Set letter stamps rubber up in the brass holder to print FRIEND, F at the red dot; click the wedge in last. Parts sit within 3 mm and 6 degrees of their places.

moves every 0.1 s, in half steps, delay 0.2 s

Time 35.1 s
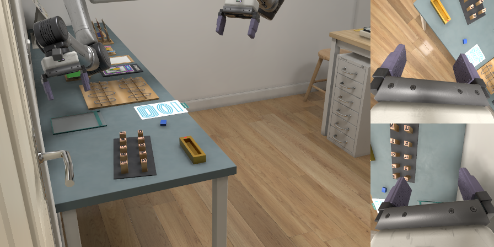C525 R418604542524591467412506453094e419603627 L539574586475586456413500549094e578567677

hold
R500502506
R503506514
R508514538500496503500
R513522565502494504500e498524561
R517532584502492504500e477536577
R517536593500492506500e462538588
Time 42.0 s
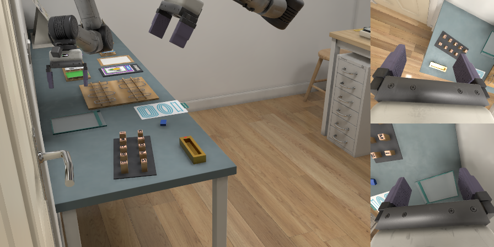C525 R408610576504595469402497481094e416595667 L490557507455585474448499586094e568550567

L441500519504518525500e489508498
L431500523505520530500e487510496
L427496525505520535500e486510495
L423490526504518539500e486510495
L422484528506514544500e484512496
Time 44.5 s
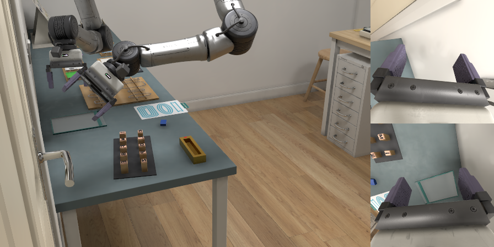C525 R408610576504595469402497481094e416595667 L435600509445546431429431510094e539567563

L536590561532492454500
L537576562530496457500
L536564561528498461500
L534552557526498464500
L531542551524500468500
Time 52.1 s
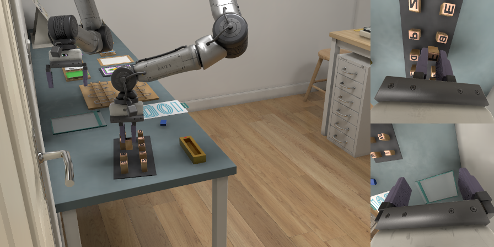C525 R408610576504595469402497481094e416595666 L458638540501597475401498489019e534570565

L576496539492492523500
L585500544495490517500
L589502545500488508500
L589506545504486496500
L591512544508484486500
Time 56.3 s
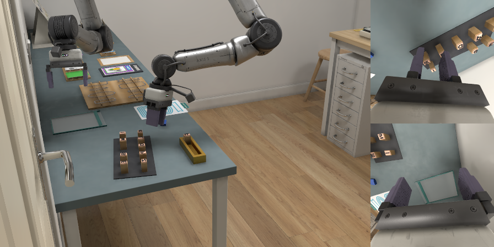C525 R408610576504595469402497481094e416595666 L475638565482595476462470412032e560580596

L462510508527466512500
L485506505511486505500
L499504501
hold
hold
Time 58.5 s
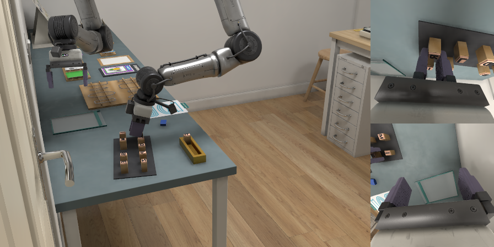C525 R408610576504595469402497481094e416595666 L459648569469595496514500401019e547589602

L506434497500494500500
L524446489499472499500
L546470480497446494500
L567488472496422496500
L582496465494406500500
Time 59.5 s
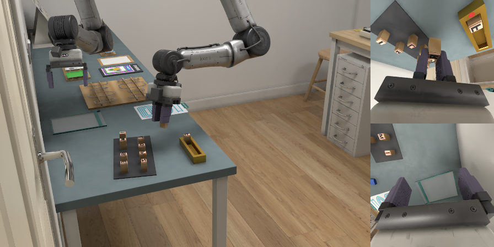C525 R408610576504595469402498481094e416595666 L483634558487595471589498454019e556589619

L569516477503422500500
L543514486501450499500
L520510494500478500500
L507504498500492500500
hold
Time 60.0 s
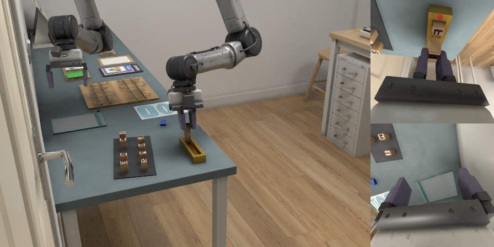C525 R408610576504595469402497481094e416595666 L502636551508595470597500526019e550592628

hold
hold
hold
L499506499
L499510499
L499518499
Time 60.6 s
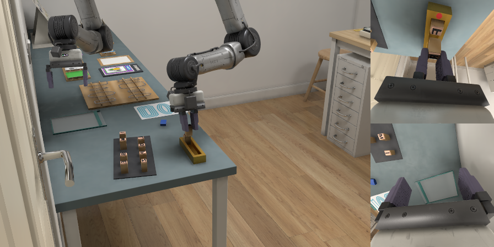C525 R408610576504595469402497481094e416595666 L503637551510595471595500532019e550592628

L500528500
L500532500
L499530501
L500522503
L499522504
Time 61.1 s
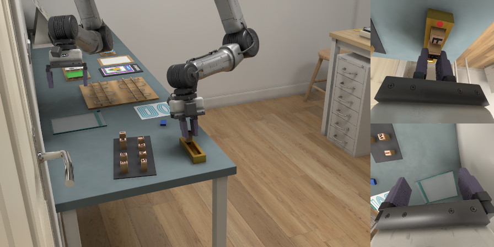C525 R408610576504595469402497481094e416595666 L503643551510595471595500532019e548593628

L497510503
L500502500500500500513
hold
hold
L500500500
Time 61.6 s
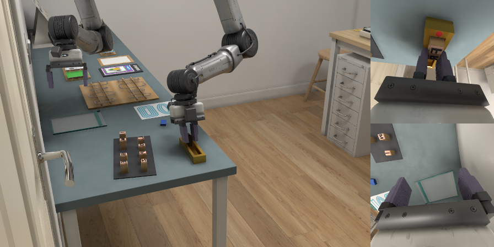C525 R408610576504595469402497481094e416595666 L503647551510595471595500532019e548593629

hold
hold
hold
hold
L500492500
L499480501
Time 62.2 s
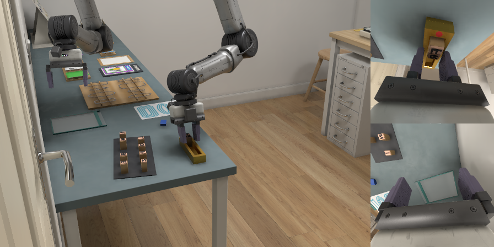C525 R408610576504595469402497481094e416595666 L503647551510595471595500532032e548593629

L497466500
L492458500502502504500
L466468507502506513500
L438486513502510521500e489504500
L410496520501514525500e476508502
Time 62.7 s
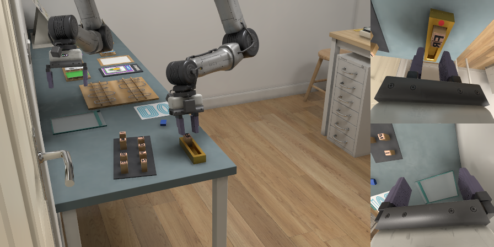C525 R408610576504595469402497481094e416595666 L501639551507596471595502531032e548593629

L395498522498516526500e463512504
L392500522498516517500
L393500523497514506500
L395502522496512493500
L399506520492510482500
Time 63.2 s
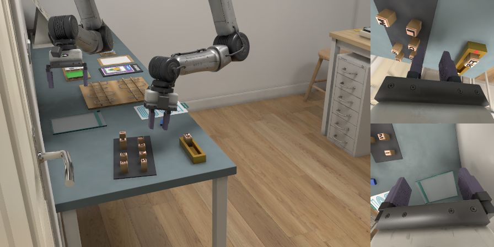C525 R408610576504595469402497481094e416595666 L475638557485595472596520518032e540595630

L407512520491508475500
L421516517492506473500
L451514511497504480500
L480508503500502492500
L499504501500500497500
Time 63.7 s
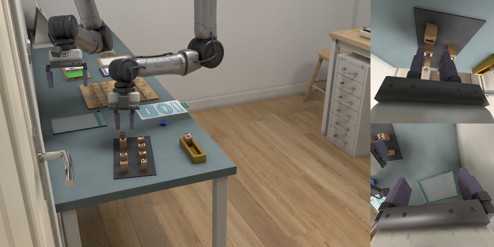C525 R408610576503595469402497481094e416595667 L450641563501594466600502509032e518599627

L501502501
hold
hold
L501504499500502500500
L501510499500504500500
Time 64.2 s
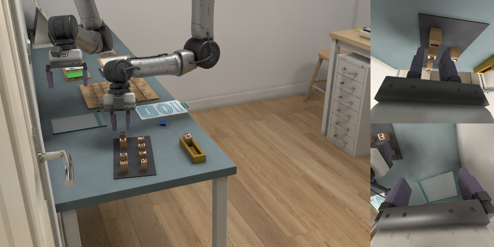C525 R408610576504595469402497481094e416595666 L449642563503594466600500509032e514599626

L499520499
L499528499500502500500
L500522500e504498493
L500512500500500500481
L501508499
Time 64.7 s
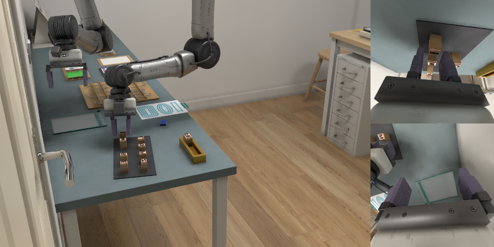C525 R408610576504595469402497481094e416595666 L449647563502594466600500506032e514599626

hold
hold
L500500500
hold
hold
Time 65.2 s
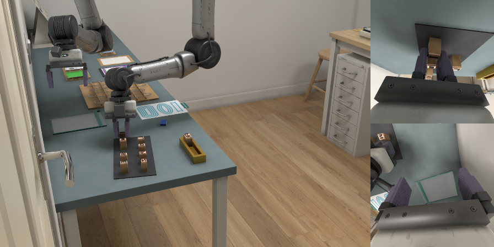C525 R408610576504595469402497481094e416595667 L449648563502594466600500507021e515598625

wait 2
L500490500
L500476500
L500456500
L504440498500500503500
L518446495502498507500
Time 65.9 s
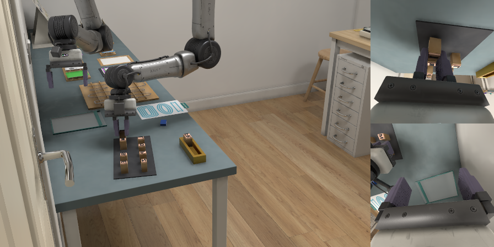C525 R408610576504595469402497481094e416595667 L449645563502594466600500507019e515598625

L538462489503498514500
L560482483505496521500
L580496476506492525500e577494509
L590500475506490520500
L594500473505490513500
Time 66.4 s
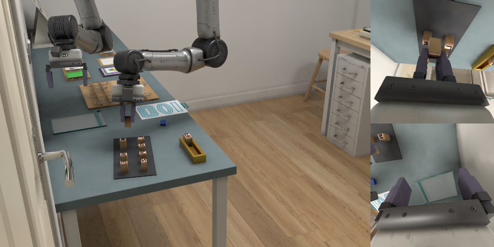C525 R408610576504595469402497481094e416595667 L457634560493595468599510508019e523598627

L594500473503488506500
L597502473501486496500
L597504473500486486500
L595508474499484477500
L588514476496484475500e531490491
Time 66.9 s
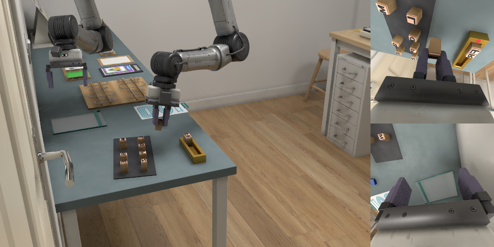C525 R408610576504595469402497481094e416595667 L483634553487595471596519520019e541595629

L574516479495486476500e525492491
L545510487497492483500
L518506495
L503504500500500497500
L500502500
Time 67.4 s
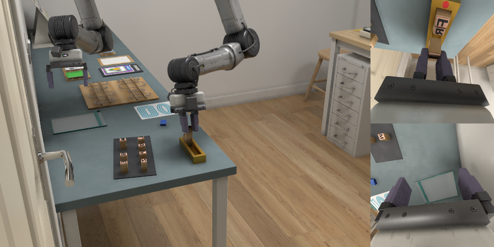C525 R408610576504595469402497481094e416595666 L504637547510594468595501531019e549593627

hold
hold
L500504500500498500500
L500510500
L500518500
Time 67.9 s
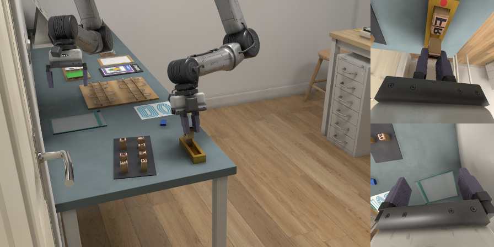C525 R408610576504595469402497481094e416595666 L504637547511594468595500532019e549593627

L501526501
L500530503
L500530503
L499522501
L499514501
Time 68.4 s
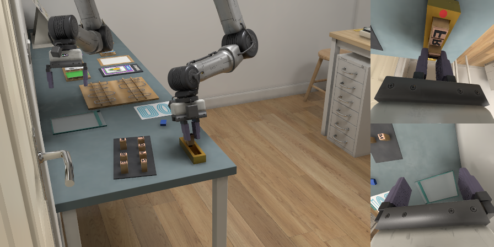C525 R408610576504595469402497481094e416595666 L504644547511594468595500532019e547593627

L499506501
L499504501500500500513
hold
hold
hold
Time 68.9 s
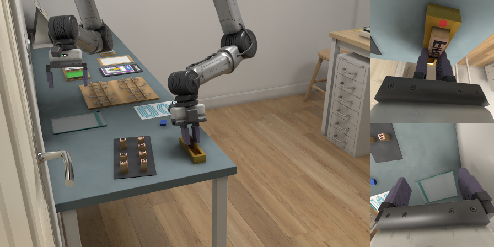C525 R408610576504595469402497481094e416595666 L504647547511594468595500532019e547593628

hold
hold
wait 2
L501492499
L501484499
L500470500
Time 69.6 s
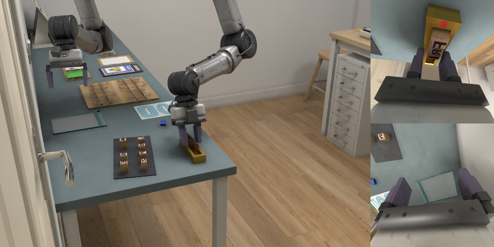C525 R408610576504595469402497481094e416595666 L504647547511594468595500532032e547593628

L496460499501500501500
L483466489502502507500
L465480476499506513500
L441490461498510520500
L422498452499512524500
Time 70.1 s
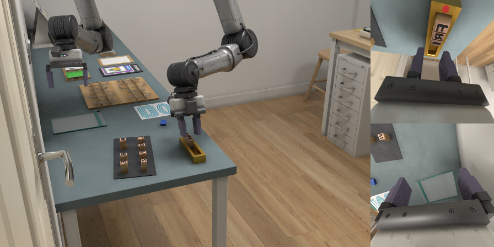C525 R408610576504595469402497481094e416595666 L503639546509594468595502532032e547593627

L415500445498512520500e454506446
L416498443498510514500e449504441
L419498443497508506500e440502438
L418500445499508499500
L420504445498508487500
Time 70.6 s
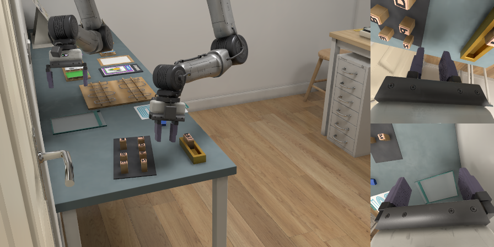C525 R408610576503595469402497481094e416595667 L485638535490594467596518523032e536595614

L425508446498506479500
L435514453499502477500
L446516461501502479500
L470512477500502486500
L487506491
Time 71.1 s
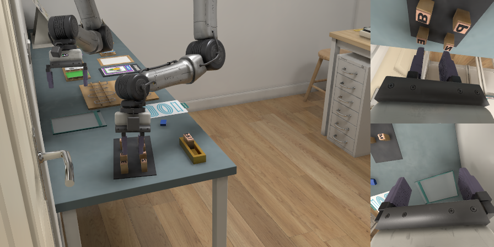C525 R408610576503595469402497481094e416595667 L463639520497594466598509516032e515592596

hold
L500502500500500500500
hold
hold
L499504501500502500500
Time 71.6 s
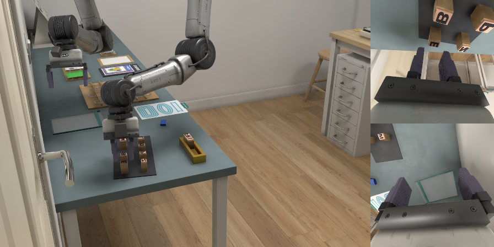C525 R408610576504595469402497481094e416595667 L457642515505594466599500516032e508590592

L499510501500504500500
L499520501
L500528500500502500500
L499522499
L500512500500500500481
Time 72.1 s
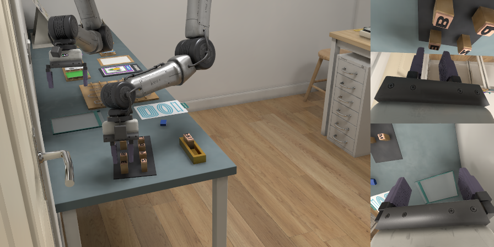C525 R408610576504595469402497481094e416595667 L457644515505594466599500514032e508590592

L500506500
L500504500
L501502499
hold
hold
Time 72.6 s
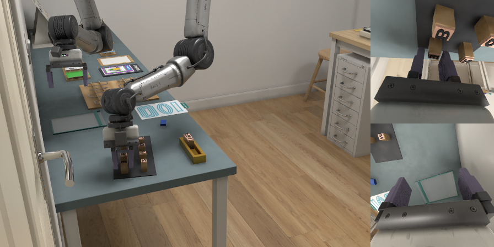C525 R408610576504595469402497481094e416595667 L457648515504594466599500513026e507590592

L500500500
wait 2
L500490500
L500478500
L500456500
L503440503
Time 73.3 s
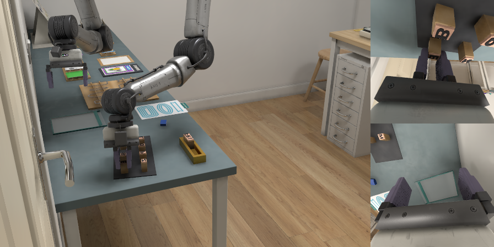C525 R408610576504595469402497481094e416595667 L457647515504594466599500513019e507590592

L516444509500500506500
L532462519500498511500e547510523
L555482532501496520500
L569494543499496524500
L579500550501494520500
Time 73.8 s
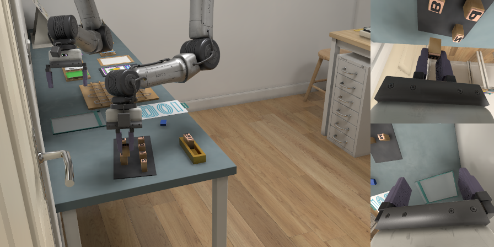C525 R408610576504595469402497481094e416595666 L460634517501594466599504514019e514592595

L582502550502492513500
L582502547502492504500
L585502547503490497500
L588506550504488487500
L586510548502486480500
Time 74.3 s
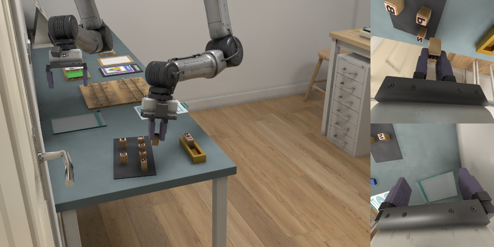C525 R408610576504595469402498481094e416595667 L481633530489593466596519520019e534595612

L576514541502488477500e542492537
L565516533501490479500e535492527
L540512521500492486500
L516506509500496494500
hold
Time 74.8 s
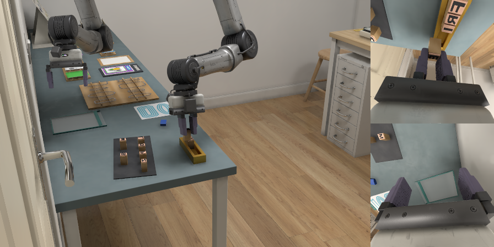C525 R408610576504595469402498481094e416595667 L504636542508594468595503531019e547593623

L501500499501500499500
hold
hold
L499506501
L499510501
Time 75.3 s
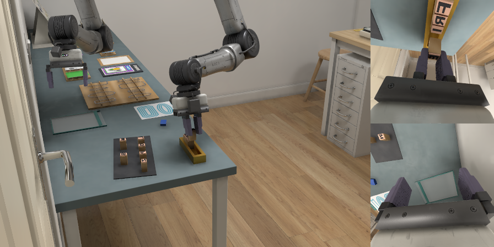C525 R408610576504595469402497481094e416595666 L506637543511594468595500533019e548593624

L499520501
L499528501
L499532501
L499532501
L499522501
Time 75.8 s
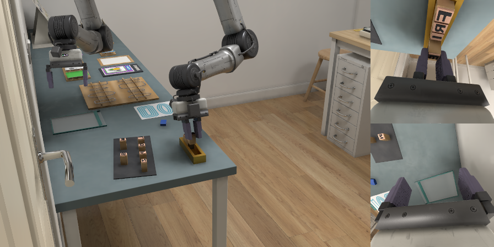C525 R408610576504595469402497481094e416595666 L506641543511594468595500533019e547593625

L499512501
L499508501
L499504501500500500513
L499502501
hold
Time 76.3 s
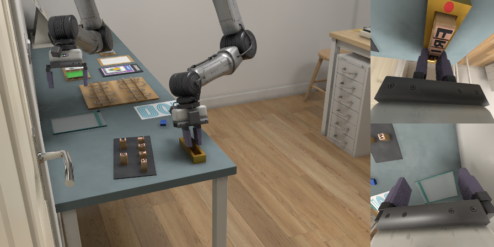C525 R408610576504595469402497481094e416595666 L505646544511594468595500532019e546593625

hold
hold
hold
hold
hold
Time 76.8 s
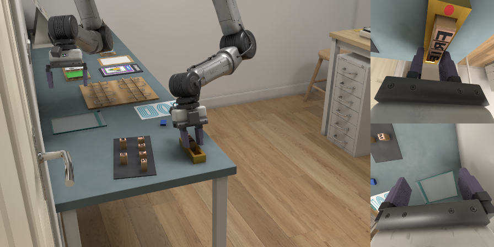C525 R408610576504595469402497481094e416595666 L505647544511594468595500532032e546593626

L500492500
L501480499
L501466499500502500500
L496456496500508500500
L478468485498528496500
L458484472497550494500
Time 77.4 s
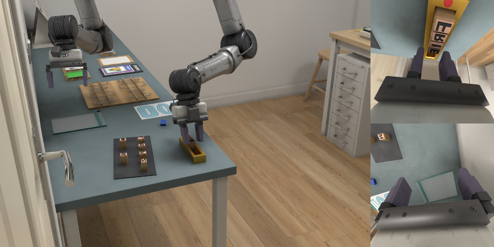C525 R408610576504595469402497481094e416595666 L505643544511594468595500532032e547593625

L439494459497574492500e518484432
L428498454498592490500e516478413
L425500451501598490500e507474405
L421500453504600493500
L419502454507602496500
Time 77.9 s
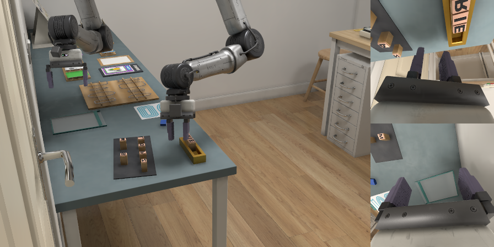C525 R408610576504595469402497481094e416595667 L492638536498593464597494477032e550590611

L422506457510602501500
L428512460510594507500
L438516467510580510500
L460514481507552510500
L481508494503524506500
